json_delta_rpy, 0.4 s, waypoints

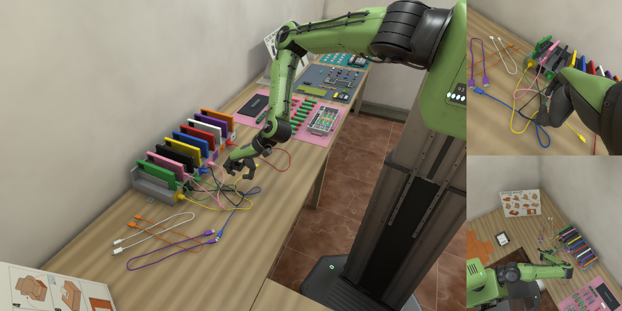R 252 -481 98, 15 4 -99, 31 -95 1, 13, tips 17 27 107, 17 67 108, 6 43 74, -10 40 66. Base. Camera 806 2 789, -57 -53 -63, -66 75 -2

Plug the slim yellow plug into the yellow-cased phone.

{"arm": {"position": {"x": -1.9, "y": -0.8, "z": -0.2}, "rotation": {"roll": 0.1, "pitch": 0.0, "yaw": 0.0}, "grip": 0.14, "thumb": {"thumb_x": 0.0, "thumb_y": -0.1, "thumb_z": 0.0}, "index": {"index_x": -0.3, "index_y": -0.3, "index_z": -0.5}, "middle": {"middle_x": 0.5, "middle_y": -0.2, "middle_z": -0.7}, "ring": {"ring_x": 0.0, "ring_y": -0.2, "ring_z": 0.5}}, "base": {"forward": -0.2, "left": 0.0, "turn_left": -11.4}}
